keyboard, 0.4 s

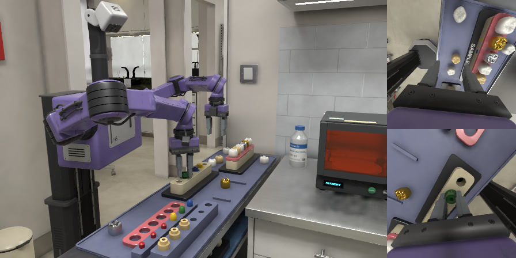R -34 372 1038, 0 100 0, -96 0 -28, 25. L 98 306 1368, 0 100 0, 89 0 -45, 55. Base. Camera 445, 0 21 98, 100 1 0

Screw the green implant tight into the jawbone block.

R> e48 x25
